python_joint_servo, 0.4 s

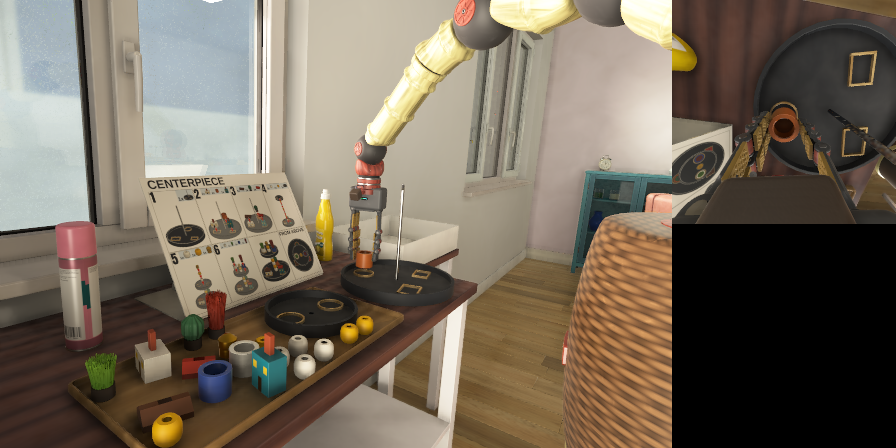R joints 27 58 20 53 0 49 55, 707 -348 78, 0 0 -100, -99 -13 0, 45. Torso joints 328. Base. Camera 198 611 361, 53 -83 -19, -84 -54 4
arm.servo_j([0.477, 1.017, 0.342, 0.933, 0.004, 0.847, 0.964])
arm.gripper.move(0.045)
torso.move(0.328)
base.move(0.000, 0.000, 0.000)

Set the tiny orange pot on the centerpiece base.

arm.servo_j([0.479, 1.046, 0.343, 0.915, 0.004, 0.835, 0.963])
arm.gripper.move(0.042)
